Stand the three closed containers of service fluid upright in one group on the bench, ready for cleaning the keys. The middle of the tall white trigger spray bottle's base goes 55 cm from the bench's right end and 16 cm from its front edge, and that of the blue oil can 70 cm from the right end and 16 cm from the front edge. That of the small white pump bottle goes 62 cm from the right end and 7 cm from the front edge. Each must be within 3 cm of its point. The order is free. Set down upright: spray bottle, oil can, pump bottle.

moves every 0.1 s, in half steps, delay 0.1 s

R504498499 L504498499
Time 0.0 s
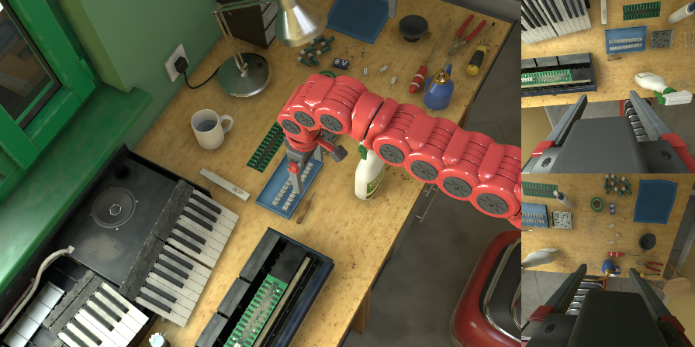C560 R549796529500600500553500585080e596722513 L487802416500600500553500585080e529727390

L504498511505500502500
L505500532512498504500
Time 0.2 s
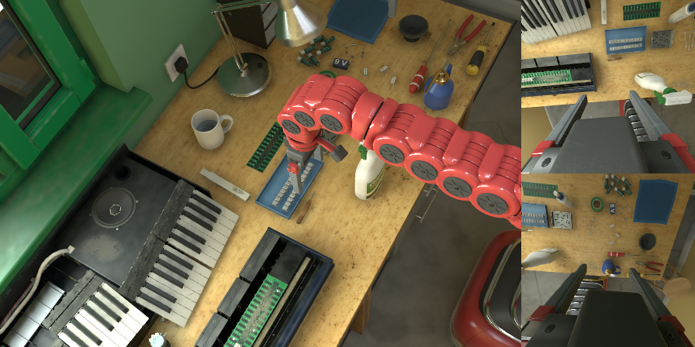C560 R549796529500600500553500585080e596722513 L487802416500600500553500585080e529727390

L504500564522496509500
L503500592531492515500
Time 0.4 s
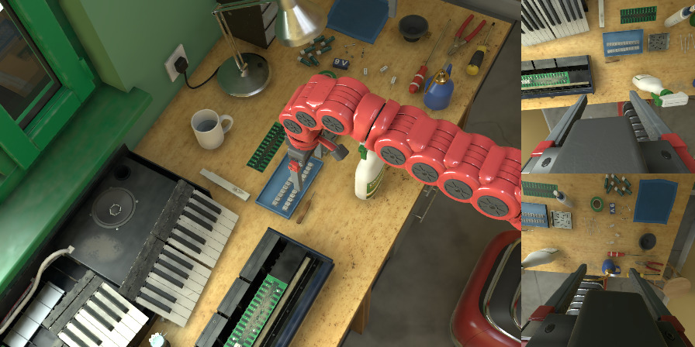C560 R549796528500600500553500585080e596722513 L487802420499600504553497585080e530727390

L499498611534492518500
L499498617534492518500
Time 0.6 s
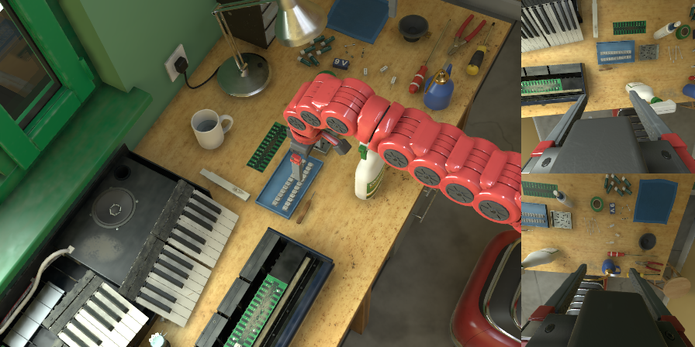C560 R549796528500600500553500585080e596722513 L487802428494599513551492586080e532730390

L495498618534494518496e522552532
R502498499 L492500613530494519500e529570547
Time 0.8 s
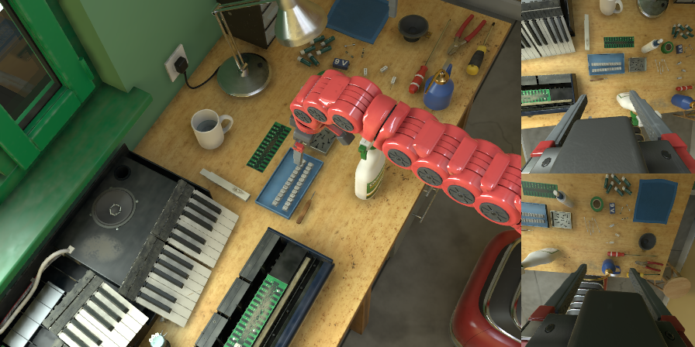C560 R549796529500600500553500585080e596722513 L487802438489597522550486586080e534733392

L490502610528494518500e532578559
L489504606524494521500e535576568
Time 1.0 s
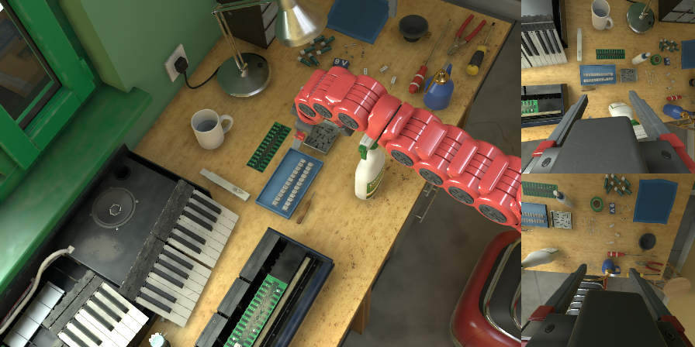C560 R549796529500600500553500585080e596722513 L486803448483594531549481585076e536738395

L488512604521494524500e542576576
L491518605517496530500e554576587
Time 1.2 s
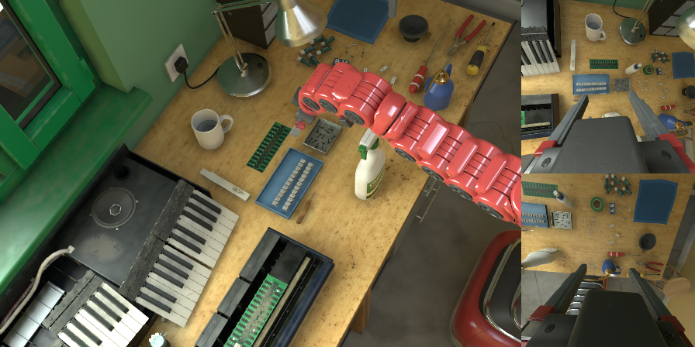C560 R549796529500600500553500585080e596722513 L484803457478590537549478584076e539744401

L495528606515498535500e571586598
L500536606512500540500e589596606
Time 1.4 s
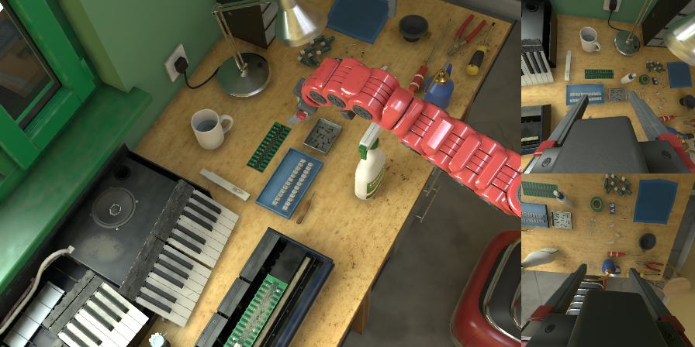C560 R549796528500600500553500585080e596722513 L483805466470586541550477584076e543751408

L510544600510500545500e607604609
L520546591509498548500e614604599
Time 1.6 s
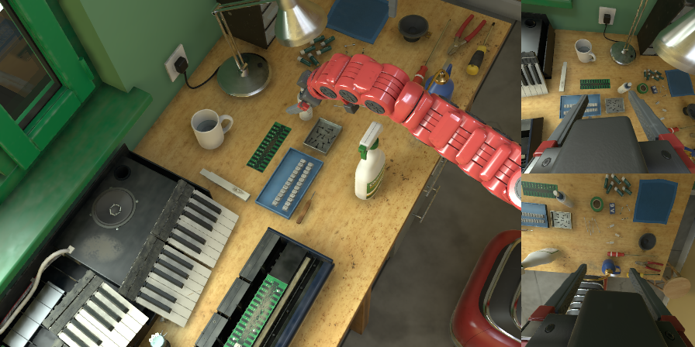C560 R549796529500600500553500585080e596722513 L483808476461580545552480583076e550758416

L528540584507494549500e618600587
L536532583507494549500e613596572
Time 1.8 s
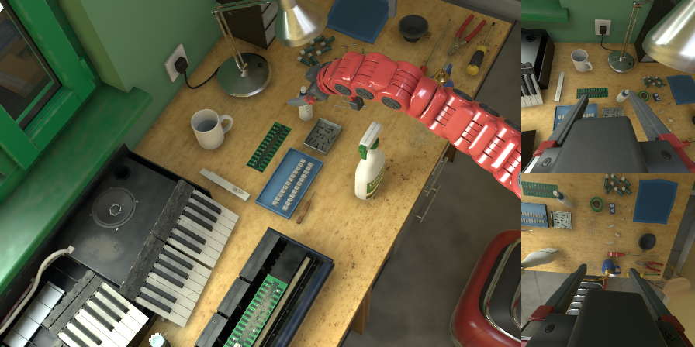C560 R549796529500600500553500585080e596722513 L484812484450573546554485583076e560767425

L544522582507492549500
L545512579508494546500
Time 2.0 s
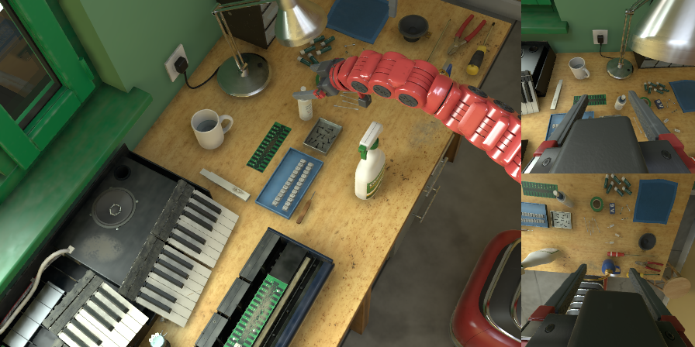C560 R549796529500600500553500585080e596722513 L487815491440565546554491583076e569775432

L544508569507496538500
L537502555506498530500
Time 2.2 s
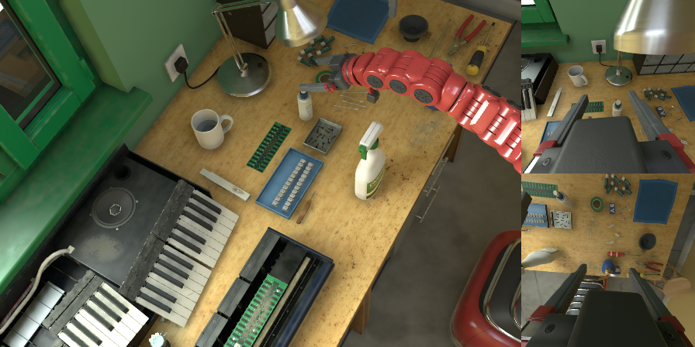C560 R549796529500600500553500585080e596722513 L491817498431556546553496584076e578781436

L522496532505500520500
L512496515501500510500
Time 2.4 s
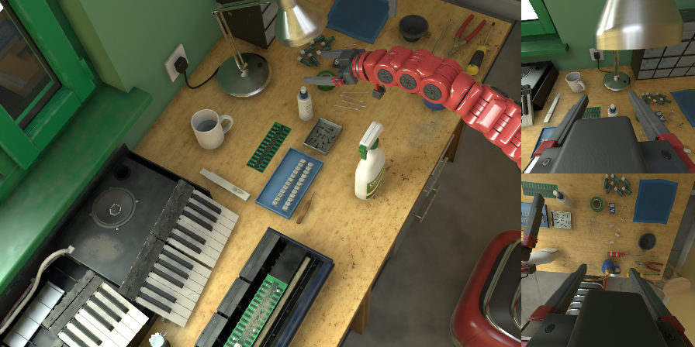C560 R549796529500600500553500585080e596722513 L494817502427549547553499585076e583786438

hold
L501496497
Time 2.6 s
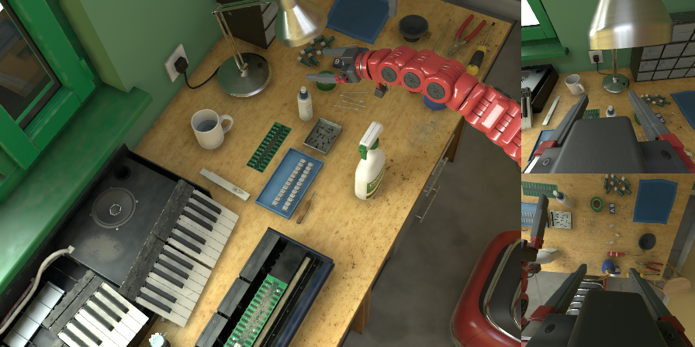C560 R549796529500600500553500585080e596722513 L495817504425547547553500585076e585787439

hold
hold
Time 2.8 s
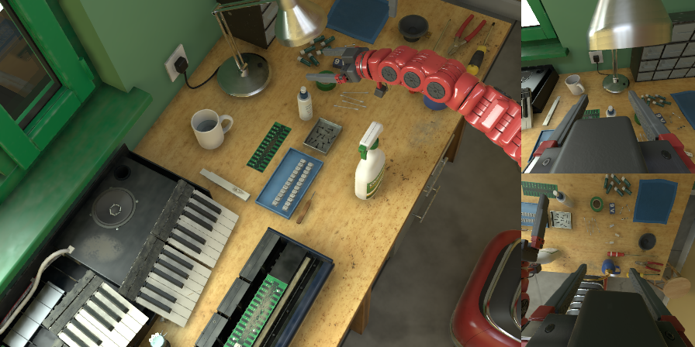C560 R549796529500600500553500585080e596722513 L495817504425547547553500585076e585787439

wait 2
L501496497
L502494495
hold
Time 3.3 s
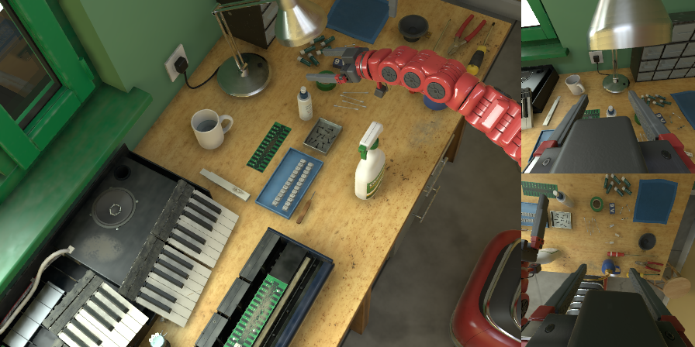C560 R549796529500600500553500585080e596722513 L495817504425547547553500585076e585787439

hold
hold
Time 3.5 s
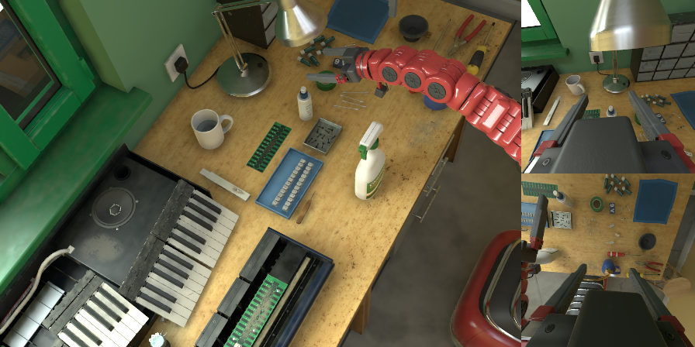C560 R549796529500600500553500585080e596722513 L495817503425547547553500585076e585787439

hold
R501502497 L501502497
R501512497e496516501 L501512497e494516500
R501526497e496532501 L501526497e494530502
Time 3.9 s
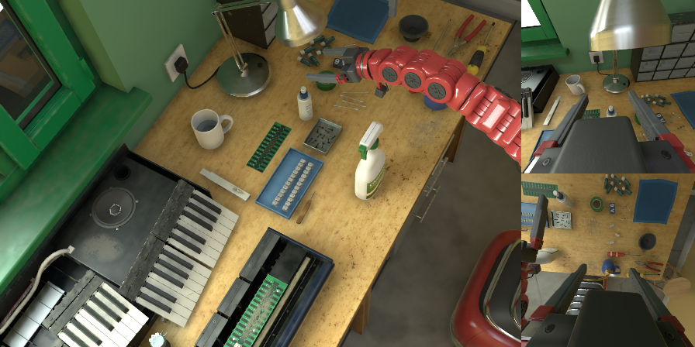C560 R549796529500600500553500585080e596722513 L495817503425547547553500585076e585787439

R503540497e496546501 L501542497e494546502
R501552497e496550499 L502552499e492548496
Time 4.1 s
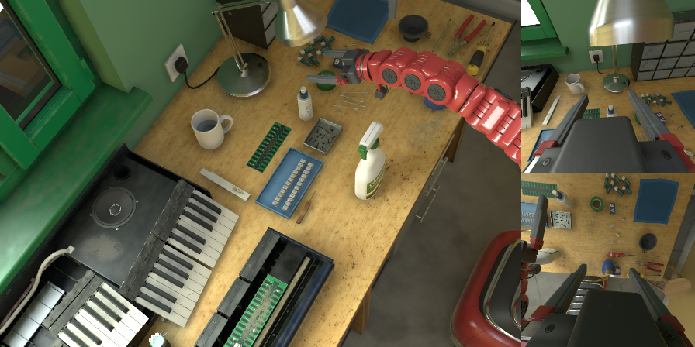C560 R549799529500600500553500585080e596725513 L495819503425547547553500585076e585789439

R501558497e496552499 L502556499e492554496
R501558497e496556499 L501558497e495556498
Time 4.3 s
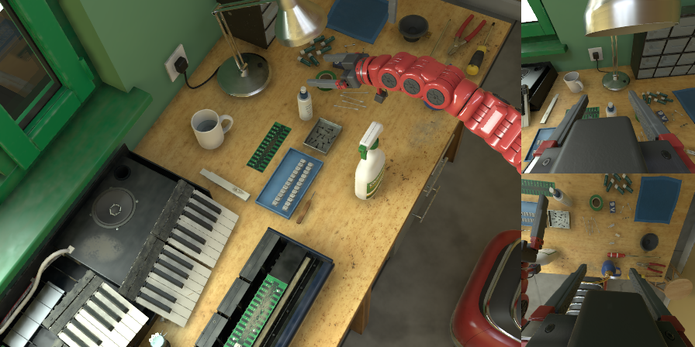C560 R549803529500600500553500585080e596729513 L495824503425547547553500585076e585794439

R503554497e496558501 L501554496e494560500
R504552499e496558501 L501552497e495558498
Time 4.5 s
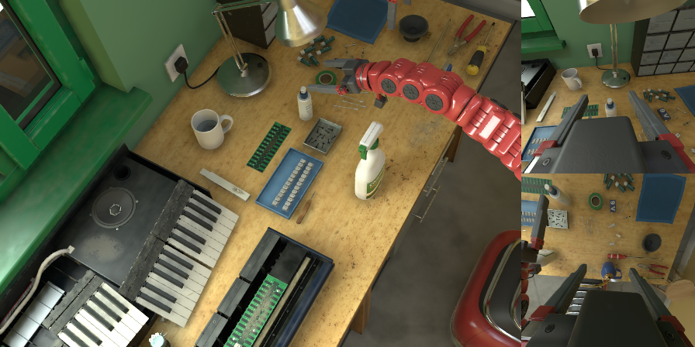C560 R549809529500600500553500585080e596734513 L495829503425547547553500585076e585798439

R504556499e496558501 L501554497e495558498
R502554499e496556499 L501552497e494556500
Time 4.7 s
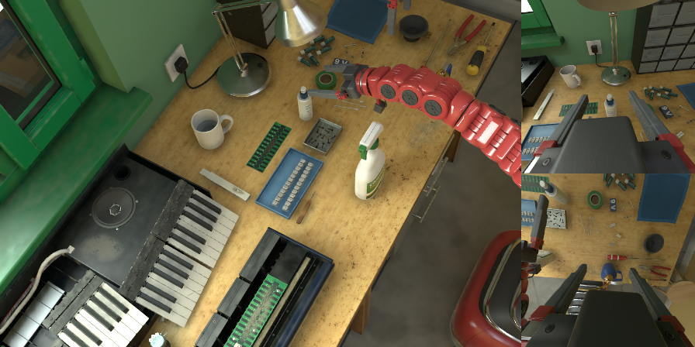C560 R549814529500600500553500585080e596739513 L495834503425547547553500585076e585804439

R501552497e496556499 L501552497e496556499
R501552497e496556499 L501552497e496556499
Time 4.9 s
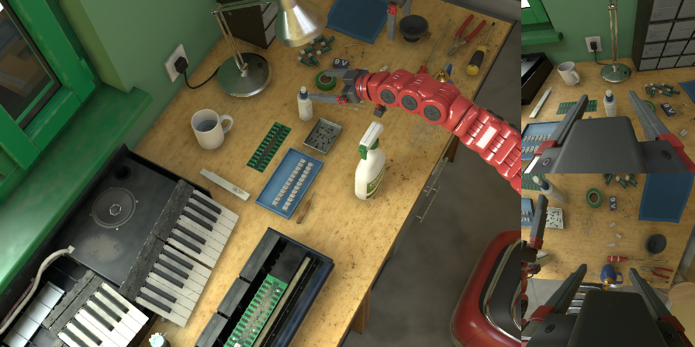C560 R549819529500600500553500585080e596744513 L495839503425547547553500585076e585809439

R501554497e496558499 L501554497e494558500
R501554497e496558499 L501554497e494558500
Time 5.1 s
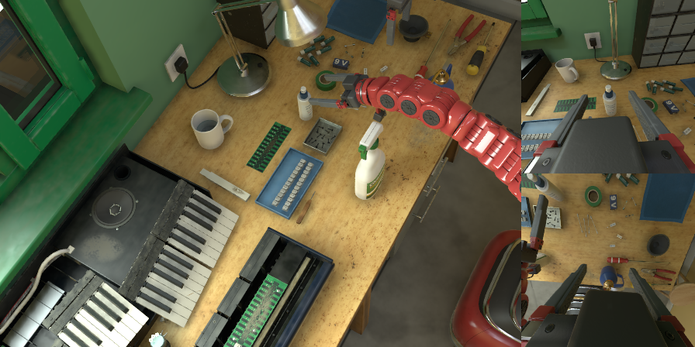C560 R549823529500600500553500585080e596749513 L495844503425547547553500585076e585813439

R501552497e496558499 L501552497e494558500
R501554497e496558499 L501554497e496558499
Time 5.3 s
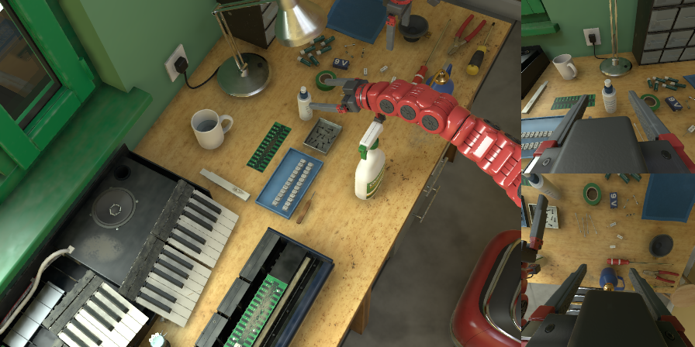C560 R549828529500600500553500585080e596754513 L495849503425547547553500585076e585818439

R501552497e496556501 L501552497e494556500
R501544497e496552501 L501544497e496552501
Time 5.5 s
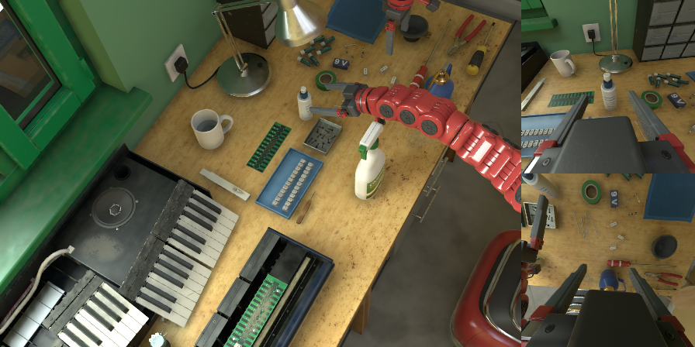C560 R549833529500600500553500585080e596759513 L495854503425547547553500585076e585823439

R501530497e496540501 L499530498e494540502
R503516497 L501514497
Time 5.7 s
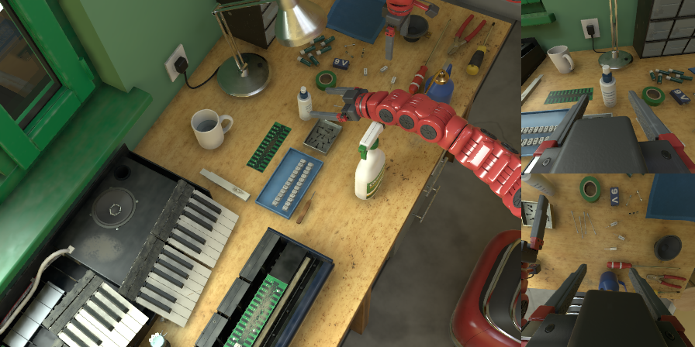C560 R549838529500600500553500585080e596763513 L495859503425547547553500585076e585828439

hold
hold
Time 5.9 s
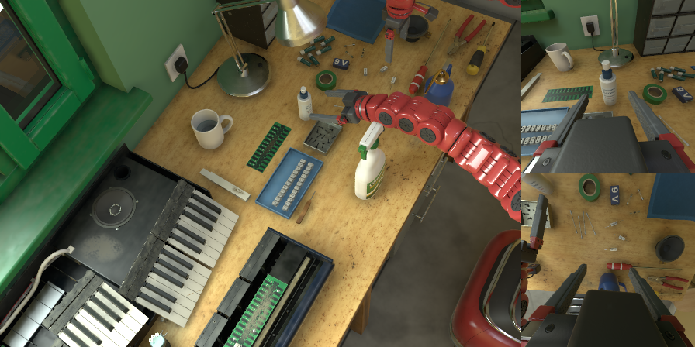C560 R549840529500600500553500585080e596766513 L495861503425547547553500585076e585831439

L502498499
hold
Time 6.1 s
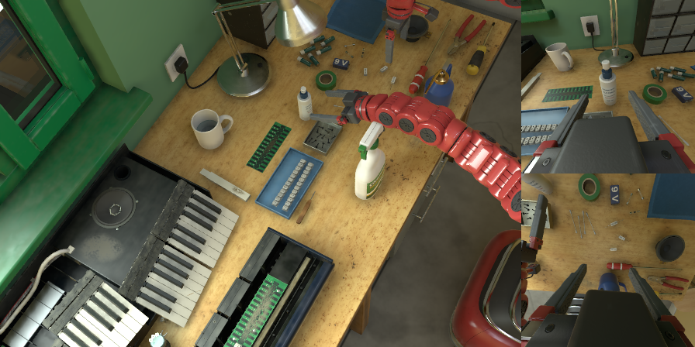C560 R549840529500600500553500585080e596766513 L495860503425547547553500585076e585831439

hold
L486506509
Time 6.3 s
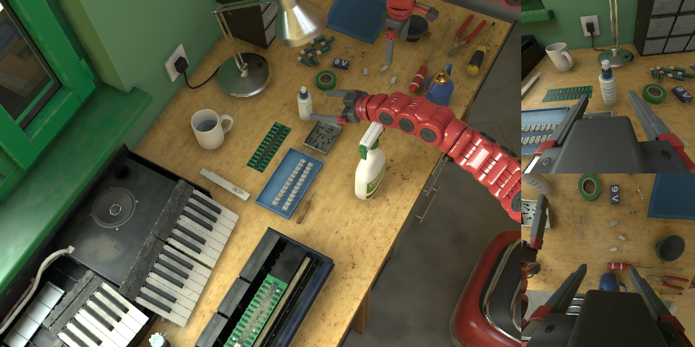C560 R549840529500600500553500585080e596766513 L495861503425547547553500585076e585831439

L469516522
L453524529
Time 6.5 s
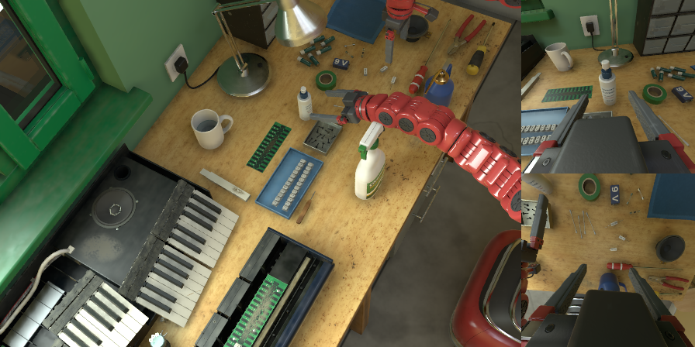C560 R549840529500600500553500585080e596766513 L495861504425547547553500585076e584831439

L448530531502500499500
L447532530
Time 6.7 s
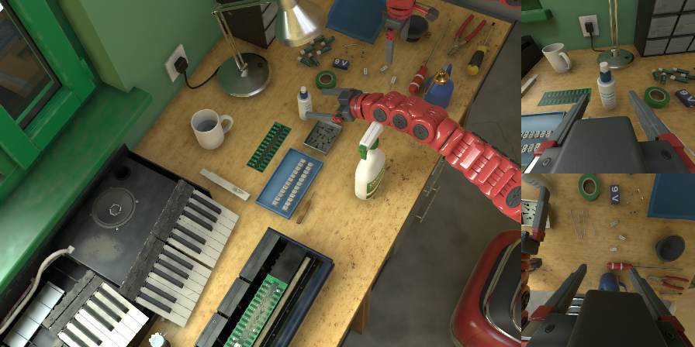C560 R549840529500600500553500585080e596766513 L491863507425547547553501585076e579831440

L452532526
L461522520
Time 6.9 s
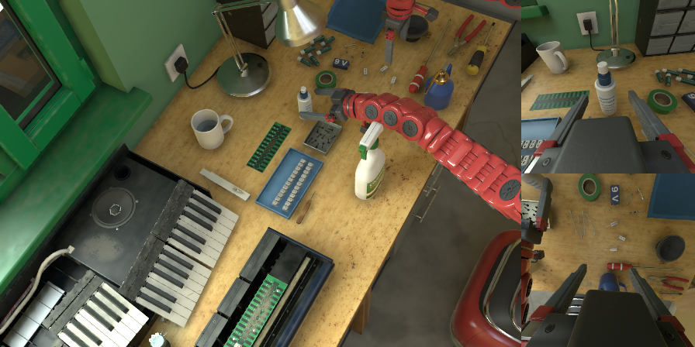C560 R549840529500600500553500585080e596766513 L486866510425547547553500585076e572830441

L471512513500500500460
L485506505500500500460
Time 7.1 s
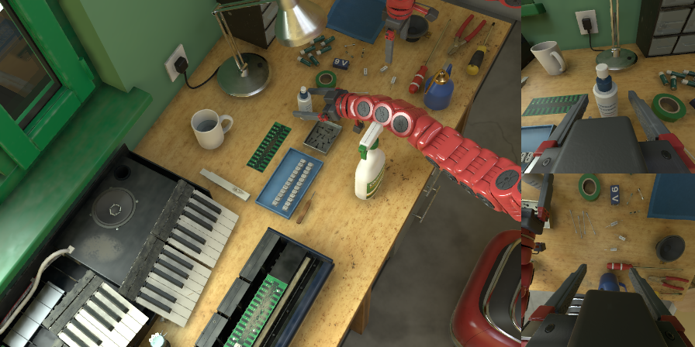C560 R549840529500600500553500585080e596766513 L482868512425546547553500585076e566828442

L494502502500500500460
L499500496499500498467
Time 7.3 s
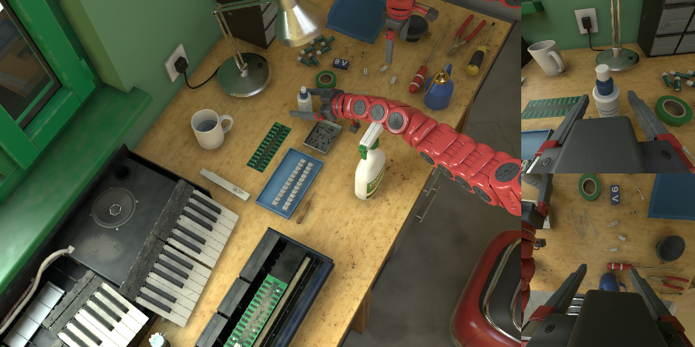C560 R549840529500600500553500585080e596766513 L480869513425546547553500585066e564827444

hold
hold
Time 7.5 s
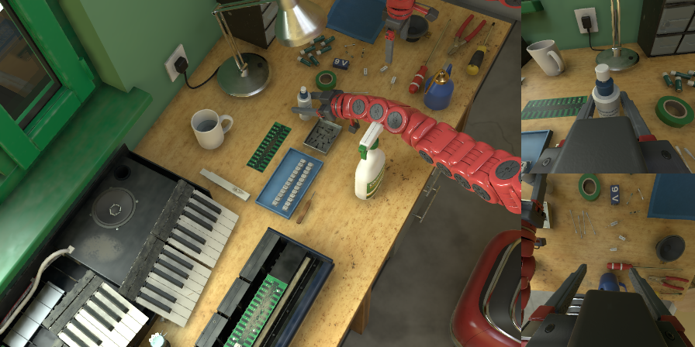C560 R549840529500600500553500585080e596766513 L480870513425547547553500585038e564826444

L501496497
L501496497500500500493
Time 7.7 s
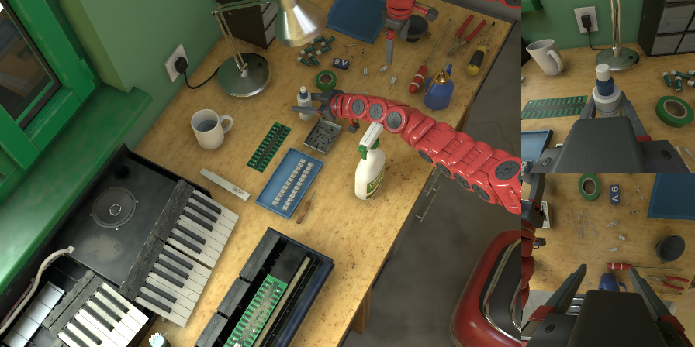C560 R549840529500600500553500585080e596766513 L480870513425547547553500585037e563826444

L501494497500500500504
L501486497
L501472497
